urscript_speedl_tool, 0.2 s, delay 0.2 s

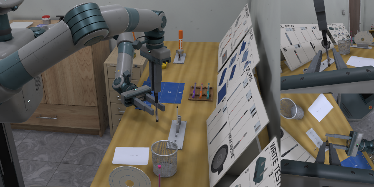R 31 630 1262, 0 100 0, -56 0 83, 13. L 32 722 1261, 55 1 -83, -83 0 -55, 40. Base. Camera 828, -2 46 89, 100 4 0

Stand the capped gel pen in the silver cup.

speedl(in_tool([0.000, 0.000, 0.000, 0.00, 0.00, 0.00]), a=5) # right
rq_move(241) # right
speedl(in_tool([0.001, 0.000, -0.089, 0.00, 0.00, 0.00]), a=5) # left
rq_move(176) # left
set_base([0.000, 0.000, 0.00])
